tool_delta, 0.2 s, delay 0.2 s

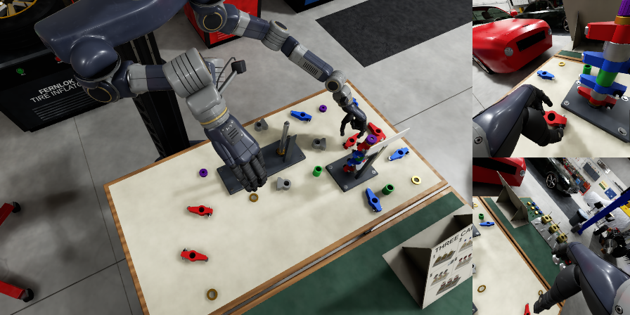R 1 577 314, 0 100 0, 73 0 -68, 96, tips 15 -12 123, 21 106 124, 4 106 125, -13 107 122, -28 104 102. L 458 1026 690, -9 88 -46, -98 -1 18, 33, tips 15 -13 124, 15 -79 125, 6 -43 74, -10 -40 66, -22 -40 59. Base. Camera 1094, -2 87 50, 100 2 0

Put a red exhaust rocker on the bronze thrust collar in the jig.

R500500500500500500500 L485483516501500498499t500499500i500499500m500500501r500500501l500501501 B500500500
